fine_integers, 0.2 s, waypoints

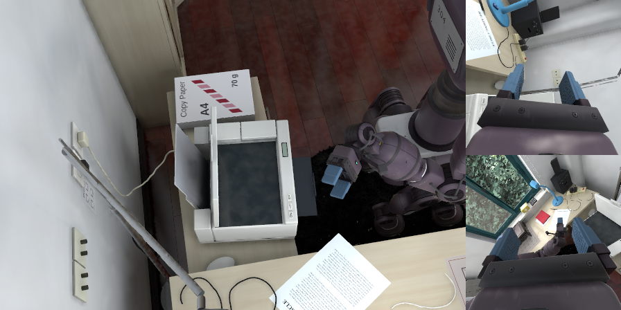R 477 23 832, 35 88 -33, 80 -46 -38, 94. L 551 332 402, 63 78 -5, 35 -22 91, 64. Camera 822 846 1658, -1 -47 -88, -98 16 -7
47701,2279,83233,-18931,-7692,-10125,9400,55092,33156,40248,11286,18386,20388,6401

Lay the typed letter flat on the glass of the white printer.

47643,2333,83279,-18972,-7681,-10111,9400,51440,32811,30139,8085,21312,18852,6001
